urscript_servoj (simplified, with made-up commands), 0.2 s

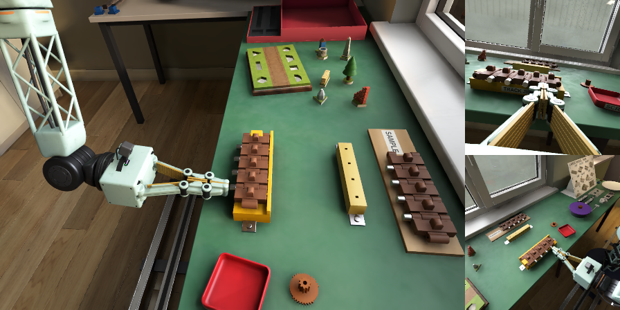R joints -53 80 119 -92 82 19, 619 224 32, 78 -61 -15, -62 -79 0, 0. Torso joints 250. Base. Camera 467 -161 527, 32 64 -70, 85 -52 -8
servoj([-0.9234, 1.3928, 2.0715, -1.5987, 1.4254, 0.3260])
rq_move(255)
set_torso([0.250])
set_base([0.000, 0.000, 0.0000])

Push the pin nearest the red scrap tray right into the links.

servoj([-0.9420, 1.3879, 2.0751, -1.5806, 1.4197, 0.3248])
rq_move(197)
set_base([0.000, 0.000, -0.0006])
